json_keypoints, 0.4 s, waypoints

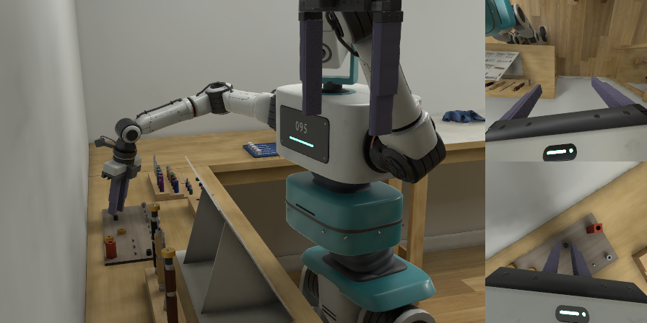R 440 -607 45, 17 -21 -96, -78 -63 0, 25. L 383 485 508, 0 0 -100, 0 100 0, 128. Base. Camera 770 1033 635, -41 -87 -27, -90 43 -2
{"right": {"points": [419.9, -581.7, 161.0, 457.4, -592.3, 45.3, 422.3, -620.7, 45.4]}, "left": {"points": [382.7, 485.1, 628.4, 383.1, 559.4, 508.6, 382.8, 411.4, 508.2]}, "base": [0.0, 0.0, 0.000]}

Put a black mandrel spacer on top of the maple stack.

{"right": {"points": [420.4, -582.5, 141.6, 457.9, -593.1, 25.9, 422.8, -621.4, 25.9]}, "left": {"points": [383.0, 485.0, 628.2, 383.3, 559.3, 508.4, 383.0, 411.3, 508.1]}, "base": [-0.1, 0.0, 0.000]}
